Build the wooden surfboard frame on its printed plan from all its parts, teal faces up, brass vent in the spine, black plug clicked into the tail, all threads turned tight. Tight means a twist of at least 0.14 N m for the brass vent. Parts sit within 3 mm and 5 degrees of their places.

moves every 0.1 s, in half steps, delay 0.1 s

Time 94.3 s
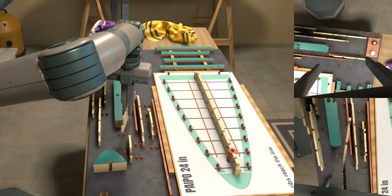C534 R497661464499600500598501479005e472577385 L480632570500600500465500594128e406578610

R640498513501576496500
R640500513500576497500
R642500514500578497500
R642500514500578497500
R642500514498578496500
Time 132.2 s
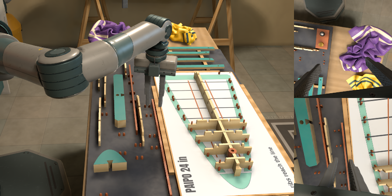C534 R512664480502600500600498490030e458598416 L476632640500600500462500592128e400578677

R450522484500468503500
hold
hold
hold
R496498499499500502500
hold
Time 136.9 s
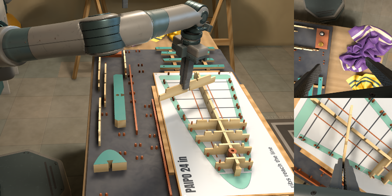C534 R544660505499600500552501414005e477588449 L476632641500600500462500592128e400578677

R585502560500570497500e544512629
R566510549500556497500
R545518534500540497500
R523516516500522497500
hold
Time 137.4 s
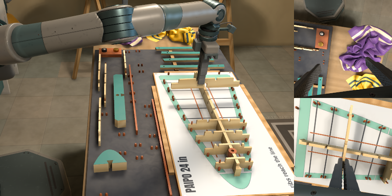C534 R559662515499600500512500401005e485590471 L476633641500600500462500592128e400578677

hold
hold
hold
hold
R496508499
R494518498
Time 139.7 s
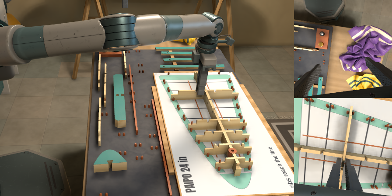C534 R559672515500600500511500401013e486596470 L476632641500600500462500592128e400578677

R400446486500442500500e464456419
R372470481500426500500e457466401
R351488479499414502500
R341496479500406503537
R337498481500404503500
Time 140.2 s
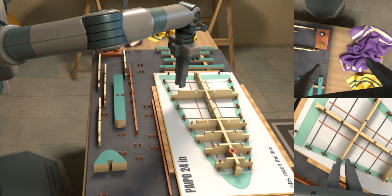C534 R536664512501600500554499416016e478587453 L476632641500600500462500592128e400578677

R336498480500404503500e454508409
R337498478500404503500e454510416
R337498478499404504500e457512426
R343502480498408503500e462516436
R352506481498414503500e468520448
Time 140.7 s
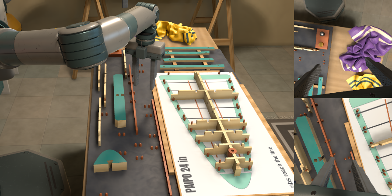C534 R503664508501600501596499470050e467588432 L476632640500600500462500592128e400578677

R385516486499432504500e478520462
R421524491500454503500
R457520495500476503500
hold
hold
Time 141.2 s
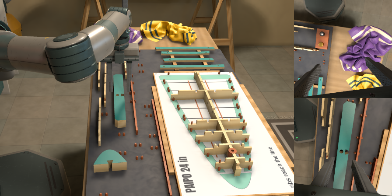C534 R484667505501600500600499509050e462592423 L476632641500600500462500592128e400578677

R494500501
hold
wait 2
R499512502
R499528502
R499544502497498500500
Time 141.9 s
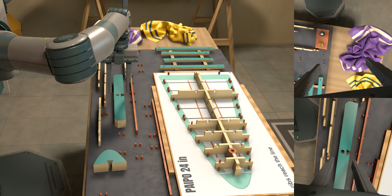C534 R484668505500600501600500510050e462593423 L476632641500600500462500592128e400578677

R498552499
R500550500
R497544500
R497528500
hold
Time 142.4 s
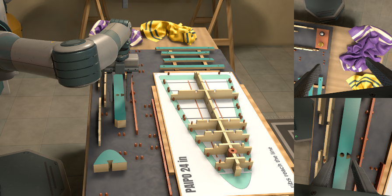C534 R484678505500600499599501510050e464597424 L476632641500600500462500592128e400578677

hold
R497500500501500498460
R497498500501500498460
R497498500500500500460
R497498500500500500490
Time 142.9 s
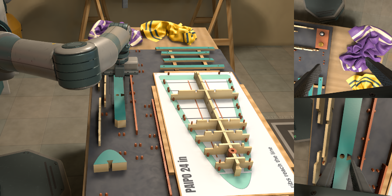C534 R484680505500600500599500510037e464598424 L476632641500600500462500592128e400578677

R497498500500500500490
R497498500500500500490
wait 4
R499482502
R499462502e496480502
R500428503e490466500
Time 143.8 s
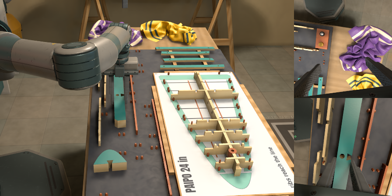C534 R484680505500600499599500510037e464598424 L476632641500600500462500592128e400578677

R505402506500506500500
R535406527500524500500
R566428552500544500500
R598460573500562500500e549454593
R612482584498572499500e556460608
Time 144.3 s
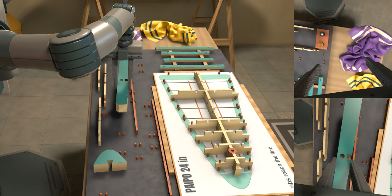C534 R489664509499600500600501499037e465590428 L475632640500600500462500592128e400578677

R617492587500576497500e556468615
R617496587501576496500e552478617
R616498586501576496500e550486621
R618498586501578496500e546494625
R620498587501578496500e544502631
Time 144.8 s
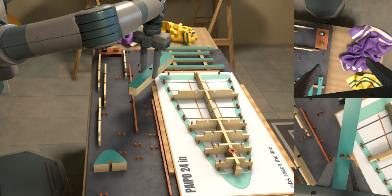C534 R513662526499600499586501448037e476583451 L476632641500600500462500592128e400578677

R620498587501578496500e542510639
R620500587500576497500e537522646
R617500584500576497500e533530655
R608500579501570496500e527538653
R599500572501564496500
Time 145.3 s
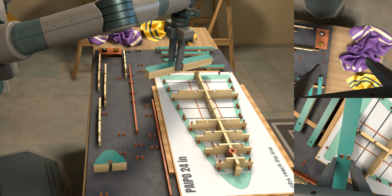C534 R539662544498600500545500411037e484585480 L476632641500600500462500592128e400578677

R579508555501552496500
R554518538500536497500
R529520521500520497500
hold
hold
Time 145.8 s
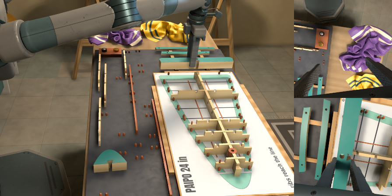C534 R554664556499600500512500401037e487594504 L476632641500600500462500592128e400578677

hold
hold
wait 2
R497498498
R496498495
hold
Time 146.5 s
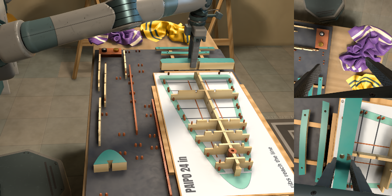C534 R555665556500600500510500401037e487594504 L476632641500600500462500592128e400578677

hold
hold
hold
R497506498501502498500
R495516497
R495520497
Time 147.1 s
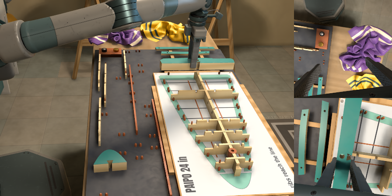C534 R555665556500600500510500401037e487594504 L476632641500600500462500592128e400578677

R496520495
R498518496
R497516498
R496520499
R497526498
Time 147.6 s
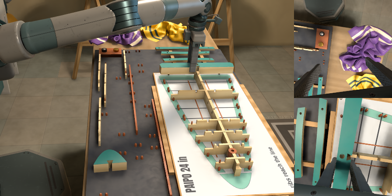C534 R555670555500600500510500400037e487596502 L476632641500600500462500592128e400578677

R497530498
R497530498
R497522498498500499500
R497512498498500499510
R498504499498500499508
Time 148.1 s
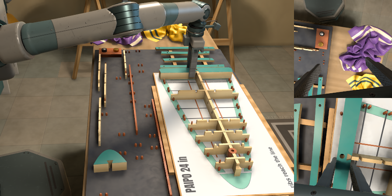C534 R555676555500600500510500400037e488599501 L476632641500600500462500592128e400578677

hold
hold
hold
hold
R496480499
R494462498501498498500
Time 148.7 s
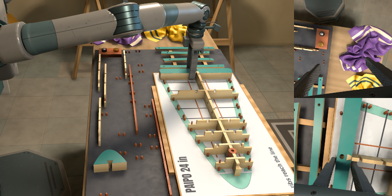C534 R555677555500600500510499400045e488599502 L476632641500600500462500592128e400578677

R480434501501492498500
R460420498500482500500
R427434500500466500500
R398460499500452500500e484444435
R372484501499440502500e483452427
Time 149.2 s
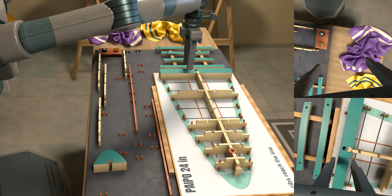C534 R550666556501600500519500402045e486591497 L476632641500600500462500592128e400578677

R358494500500434503485e483460430
R348498501500430503500
R344498500500428503500
R342498502500428503500
R341498501499428504500
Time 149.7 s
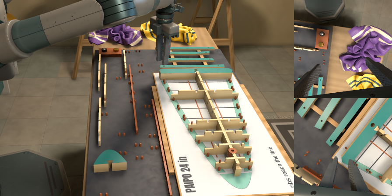C534 R521664556502600500561499421030e482581480 L476632641500600500462500592128e400578677

R342498502499426504500e490484473
R342498502500426503500e490484483
R342498502499426502500e492484494
R342500502499428502500e494488501
R347502502500430503500e496490512
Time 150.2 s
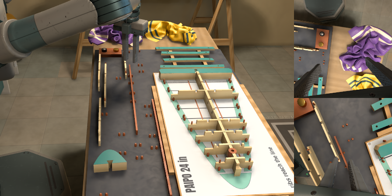C534 R489664556501600500593499463030e479576474 L476632641500600500462500592128e400578677

R355506501499434504500
R382514500499444504500
R417522500500460503500
R453524501500478503500
R476516500
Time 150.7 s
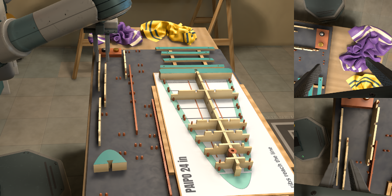C534 R462665557501600500600499506030e479574477 L476632641500600500462500592128e400578677

hold
hold
hold
hold
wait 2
R500498500
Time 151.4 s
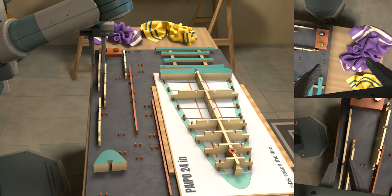C534 R459668557500600500600500510030e480575478 L476632641500600500462500592128e400578677

hold
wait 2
R500506500498500499485
R501512498
R501516498
R500518497
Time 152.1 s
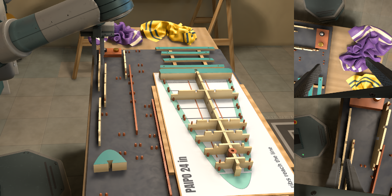C534 R460669557500600500600500510015e480576478 L476632641500600500462500592128e400578677

R498530499
R498542499e511520512
R498548499
R498544499
R498530499
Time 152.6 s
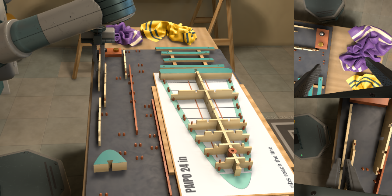C534 R460676557500600500600500510015e482579480 L476632641500600500462500592128e400578677

hold
R498504499
R497500498500498500485
hold
hold
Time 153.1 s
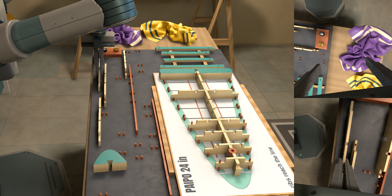C534 R460679557500600500599500510005e483581481 L476632641500600500462500592128e400578677

hold
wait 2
R498482499
R500462500
R502428501
R508406499500504500500
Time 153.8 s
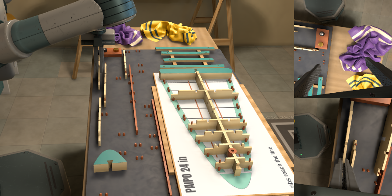C534 R460676557500600500599500510005e482580481 L476632641500600500462500592128e400578677

R542410488498520499500e478460462
R582430477498538499500e481476450
R616460467500554500500e489498446
R635482461500564500500e497514449
R644494459501566498500e502520460
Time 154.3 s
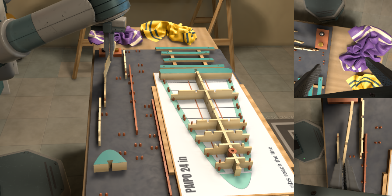C534 R474662553499600499599501488005e478574472 L476632641500600500462500592128e400578677

R645498457500568497500e503520471
R644498459500568497500e505520482
R644498459500568497500e507520493
R645500457500568497500e511520505
R646500459500568497500
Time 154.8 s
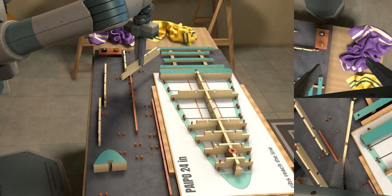C534 R504661545499600500582501443005e478578465 L476632641500600500462500592128e400578677

R646500459500568497500
R645498460498568496500
R645500460498568496500
R642498461498566496500
R637500462500564497500
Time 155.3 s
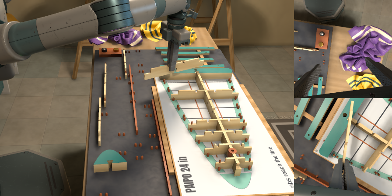C534 R535661536498600500545501411005e482583469 L476632641500600500462500592128e400578677

R625502465500558497500
R596512475500546497500
R563518483498530496500
R532518493498516496500
R511508498
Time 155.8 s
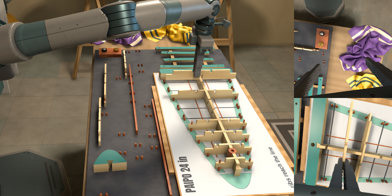C534 R557663530499600501512501401005e486591481 L476632641500600500462500592128e400578677

hold
hold
hold
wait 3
R494498501
hold
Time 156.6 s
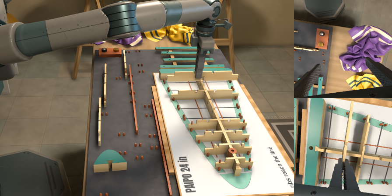C534 R558664530500600500510500401005e487592483 L476632641500600500462500592128e400578677

hold
hold
R497506500
R497518500
R497532500500502500500
R498538499
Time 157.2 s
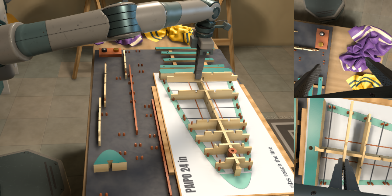C534 R558666530500600500510500401005e487592482 L476632641500600500462500592128e400578677

R498536499
R497530498
R496528499e503512510
R496528499e503512510
R497522500e504514512
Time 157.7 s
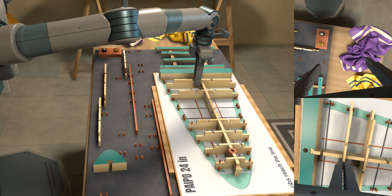C534 R558674530500600500509500400005e488595482 L476632641500600500462500592128e400578677

R497512500500500500510
R497504500500500500508
hold
hold
hold
hold
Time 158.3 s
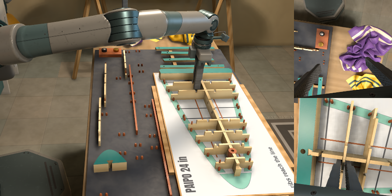C534 R558676530500600500509500400013e488596482 L476632641500600500462500592128e400578677

R497480500
R493460500500498500500
R473434500500486500500
R443424501500472500500
R407438500500454500500
R377464501500440500500
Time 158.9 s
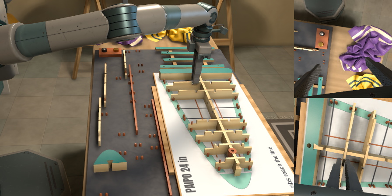C534 R554668531500600500516500401013e486591479 L476632641500600500462500592128e400578677

R354486503500428500500
R343496504500422500517e468472417
R336498504500418503500e470478428
R334498503500418503500e473484437
R332498502500418503500e476490447
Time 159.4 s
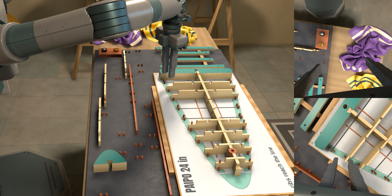C534 R526664531501600500561499421030e479583460 L476632641500600500462500592128e400578677

R332498502500418503500
R331498504500418503500
R334498503499418504500
R338502504498420503500e492492487
R347506502498424503500e496490499
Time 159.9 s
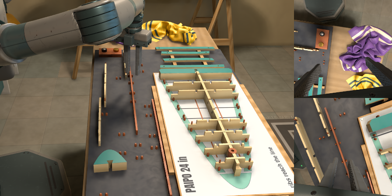C534 R492664532501600500595499469030e474581450 L476632641500600500462500592128e400578677

R378514503500440503500
R414524501500458503500
R453522501
R477514501
hold
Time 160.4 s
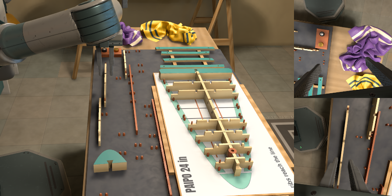C534 R469667532501600500600499508030e474580450 L476632641500600500462500592128e400578677

hold
hold
hold
R498514499499500502488
R500528500
R500544500
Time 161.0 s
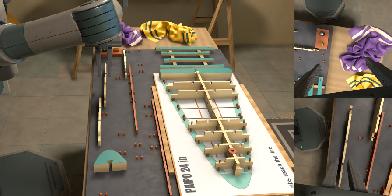C534 R468668532500600500600500509018e474581450 L476632641500600500462500592128e400578677

R499548502
R497548500e515522513
R497542500
R498528499
hold
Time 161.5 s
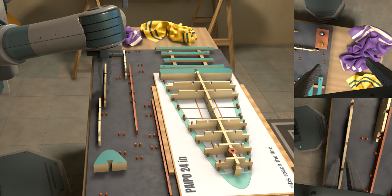C534 R468678532499600499600501509018e477585452 L476632641500600500462500592128e400578677

R498502499
R497498500501500498482
R497498500
hold
hold
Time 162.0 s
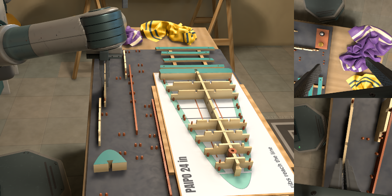C534 R468679532500600500600500509005e477586452 L476632641500600500462500592128e400578677

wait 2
R498482499
R498462499
R500428500
R508404503497504500500e477454494
R543408508497522500500e482458502
